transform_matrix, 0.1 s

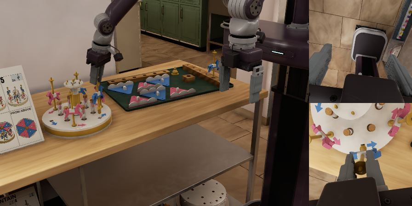R 567 -432 1003, 14 -22 -97, -86 -51 -1, 21. L 440 168 1107, 0 0 -100, 0 -100 0, 94. Base. Camera 1133 767 1466, -53 -75 -40, -81 58 -2
right matrix: 0.488 -0.862 0.137 0.567 -0.834 -0.506 -0.220 -0.432 0.259 -0.007 -0.966 1.003; gripper: 0.021
left matrix: 1.000 0.000 -0.002 0.440 0.000 -1.000 0.002 0.168 -0.002 -0.002 -1.000 1.107; gripper: 0.094
base: 0.000 0.000 0.000

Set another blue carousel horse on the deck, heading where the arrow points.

right matrix: 0.488 -0.862 0.137 0.568 -0.834 -0.507 -0.221 -0.432 0.260 -0.007 -0.966 0.998; gripper: 0.011
